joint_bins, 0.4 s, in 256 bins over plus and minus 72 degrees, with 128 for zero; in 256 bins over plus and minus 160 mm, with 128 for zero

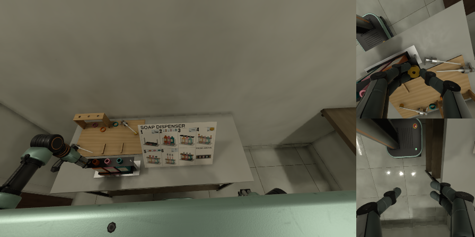R joints -58 31 134 17 -72 22, 128 -302 958, 0 0 -100, 100 0 0, 59, tips 0 -39 145, 12 38 146, -12 38 146. L joints -13 49 96 48 -81 -114, 360 476 967, 0 0 -100, 47 88 0, 16, tips 0 16 145, 12 -18 147, -12 -18 146. Torso joints 935. Base. Camera 122 -2 1685, 56 -3 -83, -5 -100 0

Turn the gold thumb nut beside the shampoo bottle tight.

128 128 128 128 128 128 122 128 128 128 128 128 128 128 128 128 128 127 128 128 128 49 3 128 128 128 128 128 128 128 128 128 128 128 128 128
